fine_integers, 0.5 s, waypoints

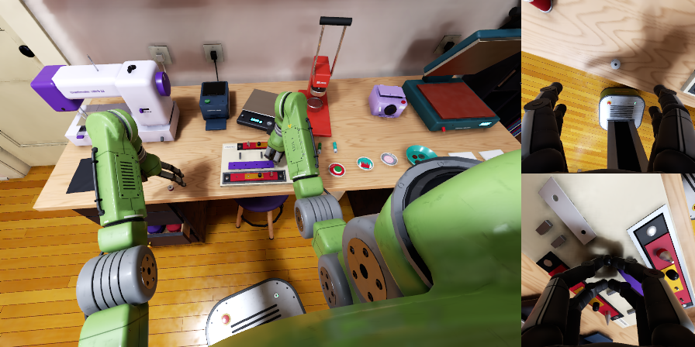R 551 -267 34, 11 9 -99, -61 79 0, 9, tips 18 -13 146, 18 12 146, -18 6 144, -18 -7 144. L 535 146 95, 0 0 -100, 0 -100 0, 126, tips 18 74 147, 18 -74 147, -18 -74 147, -18 74 147. Camera 99 -27 689, 51 -21 -84, -37 -93 0
55085,-26742,3433,-9640,28450,710,899,1829,-1279,14605,1842,1220,14623,-1842,593,14415,-1842,-715,14411,53491,14608,9466,-31407,-2,37,12610,1842,7400,14657,1842,-7407,14654,-1842,-7407,14654,-1842,7408,14654

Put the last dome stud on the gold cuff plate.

54742,-26121,6442,-15305,26020,1085,0,1829,-691,14360,1842,290,14233,-1842,299,14255,-1842,-421,14228,53502,14596,9394,-31404,-2,37,12610,1842,7401,14657,1842,-7407,14654,-1842,-7407,14654,-1842,7408,14653
